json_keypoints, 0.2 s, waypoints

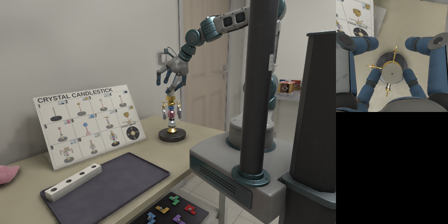R 520 31 272, 54 25 -80, -21 -88 -42, 68, tips 0 -43 158, 43 0 158, 0 43 158, -44 0 157. Base. Camera -323 558 421, 82 -51 -28, -54 -84 -4
{"arm": {"points": [455.7, 1.1, 368.3, 529.5, 70.1, 290.1, 510.9, -7.3, 253.4], "thumb": [0.0, -43.5, 157.5], "index": [42.8, 0.0, 157.5], "middle": [0.0, 43.2, 157.7], "ring": [-43.7, 0.0, 157.4]}, "base": [0.0, 0.0, 0.000]}

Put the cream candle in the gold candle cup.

{"arm": {"points": [455.8, 1.0, 369.4, 529.8, 71.2, 291.7, 510.7, -8.4, 253.9], "thumb": [0.0, -44.1, 157.5], "index": [44.1, 0.0, 157.6], "middle": [0.0, 44.7, 157.8], "ring": [-44.9, 0.0, 157.3]}, "base": [0.1, 0.0, 0.000]}
